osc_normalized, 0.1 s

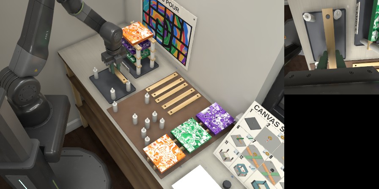R 337 -330 916, 0 0 -100, 58 -81 0, 21. Base. Camera -626 -461 1919, 63 0 -78, 0 -100 0

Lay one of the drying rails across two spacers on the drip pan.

[0.051, -0.037, -0.010, 0.000, 0.000, 0.000, 1.00, 0.000, 0.000, 0.000]
